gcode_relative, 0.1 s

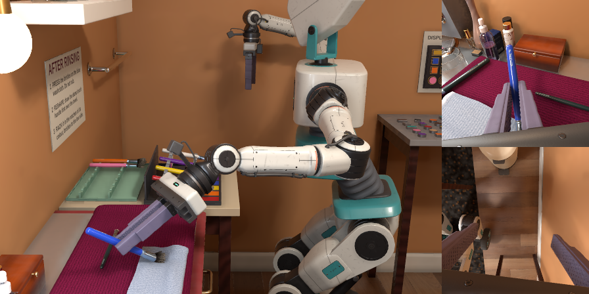R 338 -414 214, 0 0 -100, 0 -100 0, 128. L 433 836 112, 65 54 -53, 64 -77 0, 13. Base. Camera 94 1713 580, 16 -95 -28, -99 -17 1

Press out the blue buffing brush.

T2 G91 G1 X0.0 Y0.0 Z0.0 A0.0 B0.0 C0.0 S0.0
